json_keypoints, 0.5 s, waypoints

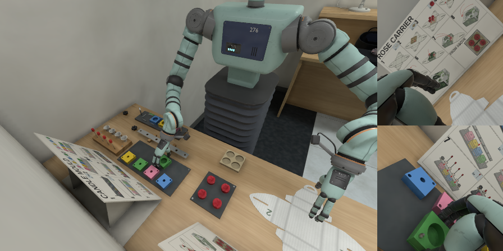R 502 -136 824, -1 -1 -100, 99 -13 0, 45, tips 13 10 105, 18 67 105, 3 68 105. L 450 401 981, 0 0 -100, -100 0 0, 81, tips 13 10 103, 18 -89 104, 3 -89 105. Base. Camera 813 236 1467, -60 -43 -67, -56 83 -3
{"right": {"points": [502.2, -135.5, 944.3, 469.3, -132.1, 824.4, 533.8, -140.3, 824.2], "thumb": [13.1, 9.9, 104.6], "index": [17.6, 67.4, 105.2], "middle": [3.4, 67.7, 105.3]}, "left": {"points": [450.0, 401.1, 1101.5, 399.4, 401.0, 981.6, 500.0, 401.0, 981.4], "thumb": [12.7, 10.3, 103.3], "index": [17.8, -89.0, 104.3], "middle": [3.4, -89.5, 105.3]}, "base": [0.0, 0.0, 0.000]}

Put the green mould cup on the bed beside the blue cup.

{"right": {"points": [492.1, -149.4, 984.6, 467.4, -146.7, 864.6, 517.1, -152.6, 864.6], "thumb": [13.5, 27.3, 102.0], "index": [17.3, 56.3, 104.2], "middle": [4.0, 59.8, 103.4]}, "left": {"points": [449.2, 400.6, 1101.3, 398.8, 400.6, 981.3, 499.4, 400.6, 981.2]}, "base": [0.3, 0.2, 0.000]}
